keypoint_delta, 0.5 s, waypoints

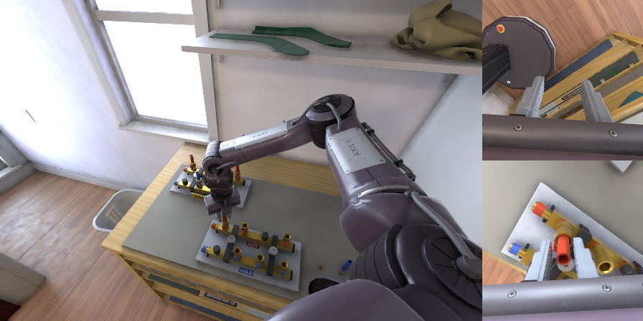R -60 633 399, 1 100 0, 91 -1 41, 26. L -305 579 10, 0 100 0, -54 0 84, 46. Base. Camera 763, 0 67 74, 100 0 0

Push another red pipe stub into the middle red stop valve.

R500425500502499496500499502 L500500500 B500500500
